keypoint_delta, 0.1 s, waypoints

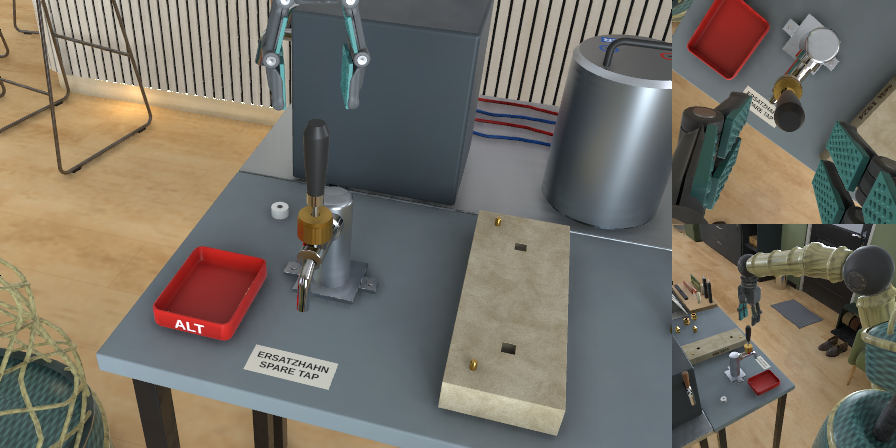R -13 283 621, 0 100 0, 99 0 10, 56. Camera 595, 2 59 81, 100 -3 0

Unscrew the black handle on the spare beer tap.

R502502503515500553485499447
